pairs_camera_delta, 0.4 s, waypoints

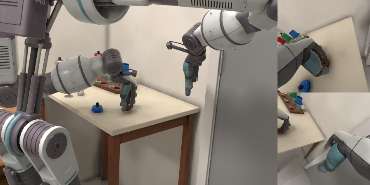R 206 -20 1441, -4 95 30, 25 -28 93, 50, tips 21 9 153, 21 106 155, 9 54 93. L -55 57 1620, -4 95 30, -36 27 -89, 37, tips 21 -27 154, 34 -84 155, 9 -84 155. Base. Camera 581, 4 -95 -30

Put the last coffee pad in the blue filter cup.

R: position x=+0 y=+0 z=+0 grip=+1 thumb thumb_x=+0 thumb_y=+0 thumb_z=+0 index index_x=+0 index_y=-1 index_z=+0 middle middle_x=+0 middle_y=+0 middle_z=+0 | L: position x=-5 y=-115 z=+103 rotation rx=+0.0 ry=+0.0 rz=+0.1 grip=-15 thumb thumb_x=+0 thumb_y=-6 thumb_z=-1 index index_x=+0 index_y=+3 index_z=-1 middle middle_x=+0 middle_y=+3 middle_z=-1 | base forward=+0 left=+0 turn_left=+0.0
